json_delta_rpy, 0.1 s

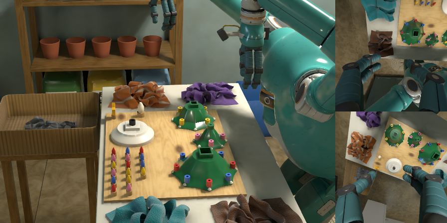R 492 -131 1157, -1 -1 -100, -44 90 0, 59, tips 0 -42 146, 12 34 147, -12 34 147. L 317 351 1170, 0 0 -100, 0 -100 0, 55, tips 0 42 146, 12 -30 147, -12 -30 147. Base. Camera 631 1543 1714, -9 -88 -47, -100 9 1

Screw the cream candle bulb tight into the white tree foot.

{"right": {"position": {"x": 15.1, "y": -13.1, "z": -4.0}, "rotation": {"roll": 0.0, "pitch": -0.3, "yaw": 2.9}, "grip": 0.41, "thumb": {"thumb_x": 0.0, "thumb_y": -4.5, "thumb_z": -1.0}, "index": {"index_x": 0.0, "index_y": -1.4, "index_z": -1.0}, "middle": {"middle_x": 0.0, "middle_y": -1.4, "middle_z": -1.0}}, "left": {"grip": 0.33, "thumb": {"thumb_x": 0.0, "thumb_y": -4.6, "thumb_z": 0.0}, "index": {"index_x": 0.0, "index_y": 3.3, "index_z": 0.0}, "middle": {"middle_x": 0.0, "middle_y": 3.3, "middle_z": 0.0}}}
